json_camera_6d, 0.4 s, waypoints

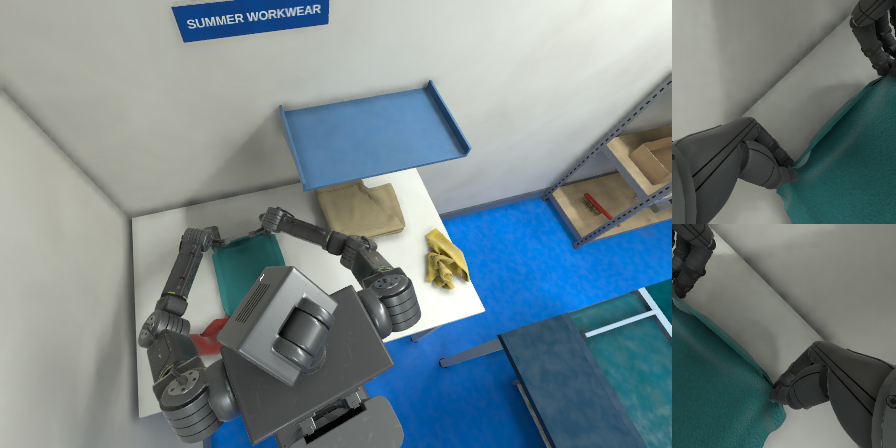R -256 29 1297, -5 62 79, -40 -73 55, 0, tips 14 31 106, 15 44 106, 3 41 106, -11 38 102, -24 40 92. L -423 73 1262, 5 59 81, 21 78 -58, 2, tips 11 -28 106, 14 -42 105, 3 -43 106, -11 -38 102, -23 -40 92. Base. Camera 1214, 6 -47 -88
{"right": {"position": [-0.256, 0.029, 1.297], "rotation": [-0.914, 0.290, -0.285, -0.404, -0.733, 0.548], "gripper": 0.000, "thumb": [0.014, 0.031, 0.106], "index": [0.015, 0.044, 0.106], "middle": [0.003, 0.041, 0.106], "ring": [-0.011, 0.038, 0.102], "little": [-0.024, 0.040, 0.092]}, "left": {"position": [-0.423, 0.073, 1.262], "rotation": [0.976, -0.200, 0.084, 0.211, 0.784, -0.584], "gripper": 0.002, "thumb": [0.011, -0.028, 0.106], "index": [0.014, -0.042, 0.105], "middle": [0.003, -0.043, 0.106], "ring": [-0.011, -0.038, 0.102], "little": [-0.023, -0.040, 0.092]}, "base": [0.000, 0.000, 0.000]}

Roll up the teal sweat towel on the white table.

{"right": {"position": [-0.256, 0.028, 1.299], "rotation": [-0.913, 0.290, -0.287, -0.405, -0.729, 0.552], "gripper": 0.000, "thumb": [0.015, 0.055, 0.096], "index": [0.016, 0.030, 0.101], "middle": [0.004, 0.036, 0.103], "ring": [-0.011, 0.038, 0.102], "little": [-0.024, 0.040, 0.092]}, "left": {"position": [-0.424, 0.073, 1.263], "rotation": [0.976, -0.198, 0.088, 0.212, 0.780, -0.588], "gripper": 0.000, "thumb": [0.015, -0.052, 0.097], "index": [0.016, -0.030, 0.101], "middle": [0.004, -0.036, 0.103], "ring": [-0.010, -0.039, 0.103], "little": [-0.023, -0.040, 0.092]}, "base": [0.000, 0.000, 0.000]}
